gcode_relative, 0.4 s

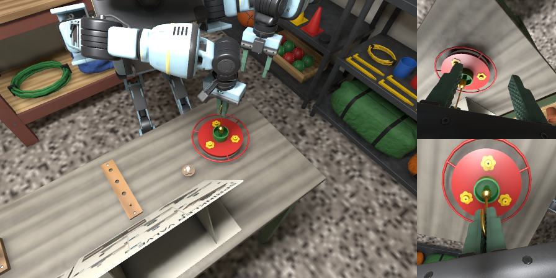R 514 95 170, 0 1 -100, -77 -64 -1, 3. L 426 246 210, 18 -18 -97, 71 70 0, 62. Base. Camera 1002 -168 833, -51 23 -83, 39 92 1

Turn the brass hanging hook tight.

T1 G91 G1 X-0.2 Y0.6 Z1.6 A-0.2 B-0.3 C19.1 S42.1
